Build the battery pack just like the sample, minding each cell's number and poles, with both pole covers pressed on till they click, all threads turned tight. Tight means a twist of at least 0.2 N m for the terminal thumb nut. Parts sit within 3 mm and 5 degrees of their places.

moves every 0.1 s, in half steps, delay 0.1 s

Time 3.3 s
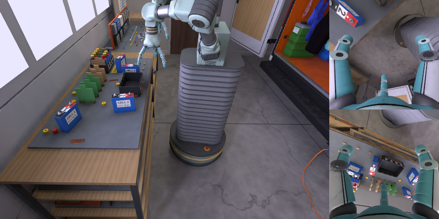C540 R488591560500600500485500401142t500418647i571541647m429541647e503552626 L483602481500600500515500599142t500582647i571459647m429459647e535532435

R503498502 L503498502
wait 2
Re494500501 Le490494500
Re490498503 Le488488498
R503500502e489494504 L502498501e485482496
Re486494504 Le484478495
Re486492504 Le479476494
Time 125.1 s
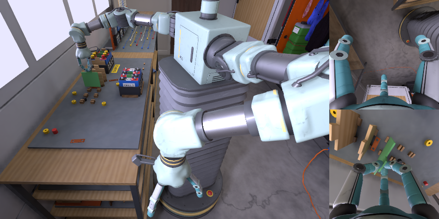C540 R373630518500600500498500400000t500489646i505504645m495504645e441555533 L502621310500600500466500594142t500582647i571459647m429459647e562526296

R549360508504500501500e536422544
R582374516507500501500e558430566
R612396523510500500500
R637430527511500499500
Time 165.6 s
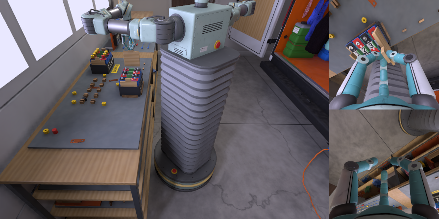C540 R578622617500600500406500467034t500475646i522512647m478512647e645556596 L440610550500600500502500600003t500514646i505495645m494495645e409556486

L497530485505500497500
L497538488
L497542490
L499544492501500498500
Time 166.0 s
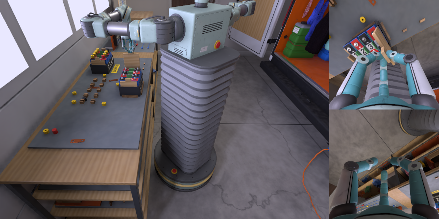C540 R578622617500600500406500467034t500475646i522512647m478512647e645556596 L440616548502600503502497600003t500514646i505495645m494495645e408560483

L501542493
L502540494
L501534496e503532500
L500530497
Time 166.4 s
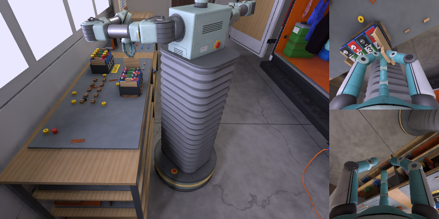C540 R578622617500600500406500467034t500475646i522512647m478512647e645556596 L440623548502600503502497600003t500514646i505495645m494495645e408565483

L500518497
L500510497
hold
hold
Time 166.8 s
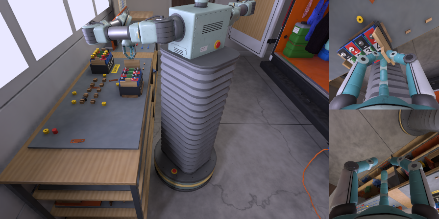C540 R578622617500600500406500467034t500475646i522512647m478512647e645555596 L440626548502600503502497600003t500514646i505495645m494495645e409567482

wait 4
L498498496
hold
hold
L500510497
L501526498500500503500
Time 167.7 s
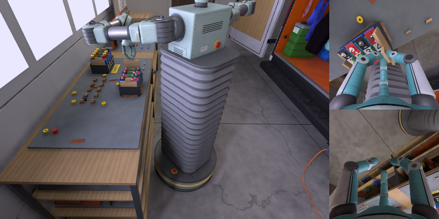C540 R578622617500600500406500467034t500475646i522512647m478512647e645555596 L440626548502600503502497600003t500514646i505495645m494495645e409567482

L501548498
L502564497
L501568498
L501566496
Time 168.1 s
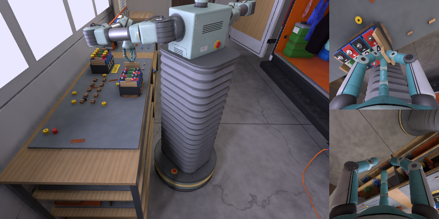C540 R578622617500600500406500467034t500475646i522512647m478512647e645555596 L440633548501600503502497600003t500514646i505495645m494495645e409572483

L500552497
L500536497
L500520497
hold
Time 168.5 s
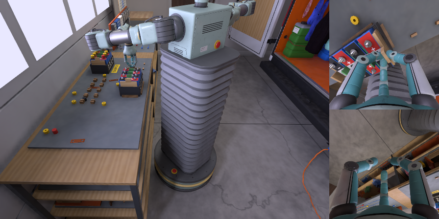C540 R578622617500600500406500467034t500475646i522512647m478512647e645555596 L440642548501600503502497600003t500514646i505495645m494495645e410577482

hold
hold
Lt500489495i488508492m511508493
Lt500501500i499500500m501500500
Lt500502500i501499500m499499500
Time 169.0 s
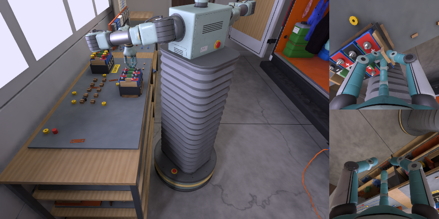C540 R578622617500600500406500467034t500475646i522512647m478512647e645555596 L440642548501600503502497600004t500515647i505495646m494495645e410577482

Lt500502500i502499500m498499500
Lt500503499i503499499m497499499
Lt500507499i510495499m492496500
Lt500512499i513494500m488494501
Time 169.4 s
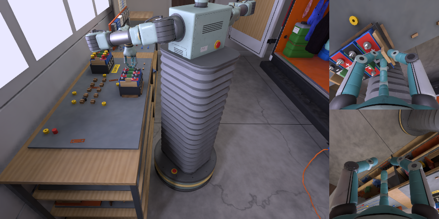C540 R578622617500600500406500467034t500475646i522512647m478512647e645555596 L440643548501600503502497600012t500519646i509493645m491493645e410577482

Lt500507500i512495501m489495502
Lt500502500m492497501
Lt500499501i504499501
hold
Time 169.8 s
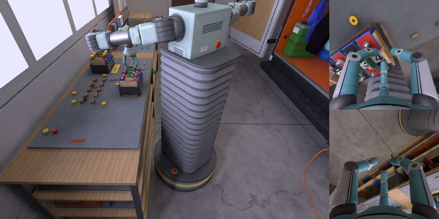C540 R578622617500600500406500467034t500475646i522512647m478512647e645555596 L440643548501600503502497600033t500525646i520488646m480488646e410577482

hold
L500490497
L500478497
L500460497m499500501
L500442497
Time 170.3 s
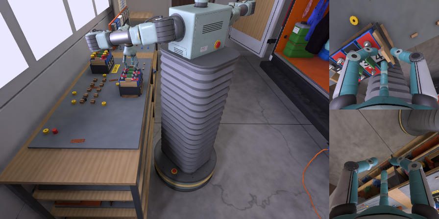C540 R578622617500600500406500467034t500475646i522512647m478512647e645555596 L440640548501600503502497600033t500525647i521488647m479488646e410576482

L500434497
L501438498
L500454497
L500472497
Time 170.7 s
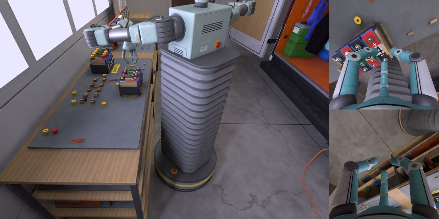C540 R578622617500600500406500467034t500475646i522512647m478512647e645555596 L440631548501600503502497600034t500525647i521488647m478488647e409570483

hold
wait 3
R500496497
Re498504503 Le500504503
R500494497e498512503 L500496497e499508504
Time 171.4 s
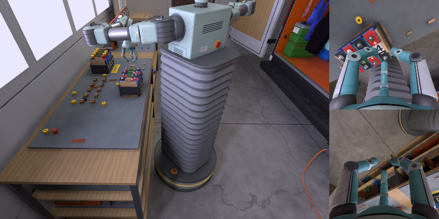C540 R578622617500600500406500467034t500475646i522512647m478512647e645556596 L440630548501600503502497600034t500525647i521488647m478488647e409569483

Re498522503 Le499512504
Re499530502 Le499514504
Re498534503 Le499516504
Re498536503 Le499518504
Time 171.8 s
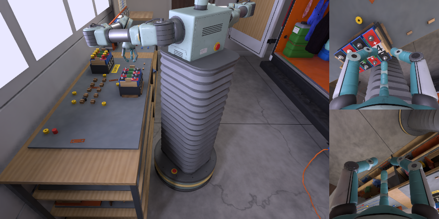C540 R578622617500600500406500467034t500475646i522512647m478512647e645560596 L440630548501600503502497600034t500525647i521488647m478488647e409571483

Re495536503 Le499518504
Re495536503 Le499518504
R500496497e495536503 Le499518504
Re493538505 Le501520506
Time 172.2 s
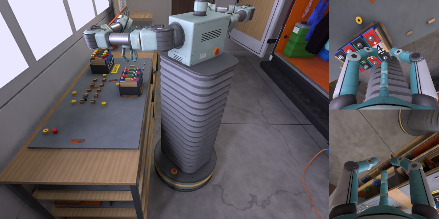C540 R578622617500600500406500467034t500475646i522512647m478512647e645566596 L440630548501600503502497600034t500525647i521488647m478488647e408574483

Re493540505 L501498496e501522506
Re492538507 Le501520506
R500498497e492530507 Le501516506
Re493520505 L501498498e501512506
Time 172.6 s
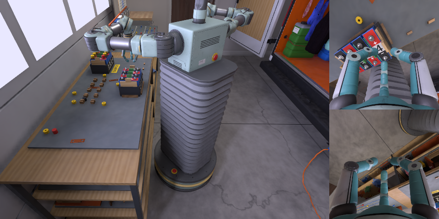C540 R578622617500600500406500467034t500475646i522512647m478512647e644572596 L440630548501600503502497600034t500525647i521488647m478488647e408577483

hold
hold
hold
hold
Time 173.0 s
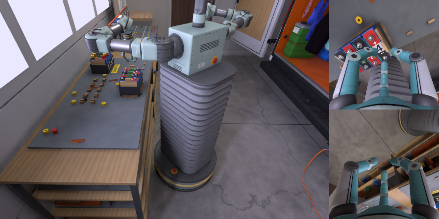C540 R578622617500600500406500467034t500475646i522512647m478512647e644574596 L440630548501600503502497600034t500525647i521488647m478488647e408578484

hold
Lt500506502i506496502m494496502
Lt500524505i522487505m479488505
Lt500540503i538478503m462478503
Lt500548498i543475498m458475498
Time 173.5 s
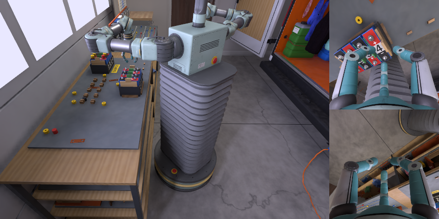C540 R578622617500600500406500467034t500475646i522512647m478512647e644574596 L440630548501600503502497600075t500546652i539477652m461478652e408578484

Li532482495m468481495
Lt500520495
Lm493496497
Lt500503499
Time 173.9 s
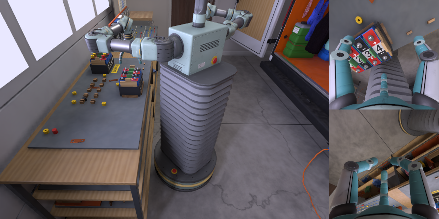C540 R578622617500600500406500467034t500475646i522512647m478512647e644574596 L440630548501600503502497600142t500581647i570460647m430459647e408578484

hold
hold
L492498478500488500500t500495500i497501500m503502500
L485500455498474499500t500487500i490506500m510506500
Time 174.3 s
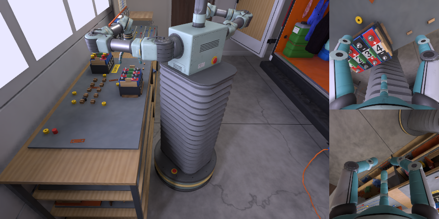C540 R578622617500600500406500467034t500475646i522512647m478512647e644574596 L440630548501600503501497600142t500581647i570460647m430459647e408578483

L471502421498452499500i490506500m510506500
L462502391498434499500t500490500i491505500m509505500
L450504366497418498500t500494500i491505500m509505500
L445504350496408499500t500495500i490505500m510506500
